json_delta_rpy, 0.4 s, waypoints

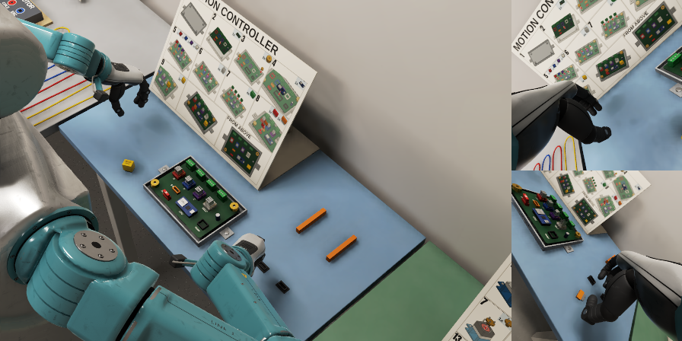R 356 -193 851, 3 1 -100, 95 32 3, 23, tips 16 20 106, 17 73 107, 6 44 74. L 423 297 880, -6 2 -100, -100 -3 6, 36, tips 15 -21 124, 21 -72 125, 5 -72 125. Base. Camera -35 -654 1917, 42 47 -78, 76 -65 1

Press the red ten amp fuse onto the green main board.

{"right": {"position": {"x": 0.8, "y": 0.0, "z": -41.6}, "rotation": {"roll": -1.7, "pitch": 0.8, "yaw": -1.0}, "grip": 0.17, "thumb": {"thumb_x": 0.8, "thumb_y": 4.0, "thumb_z": 0.6}, "index": {"index_x": 0.9, "index_y": -5.5, "index_z": -0.5}, "middle": {"middle_x": -0.5, "middle_y": 0.0, "middle_z": 0.2}}, "left": {"position": {"x": 0.4, "y": 0.1, "z": -0.2}, "thumb": {"thumb_x": 0.0, "thumb_y": 0.1, "thumb_z": 0.2}, "index": {"index_x": 0.0, "index_y": -0.2, "index_z": 0.0}, "middle": {"middle_x": 0.0, "middle_y": -0.3, "middle_z": 0.2}}}
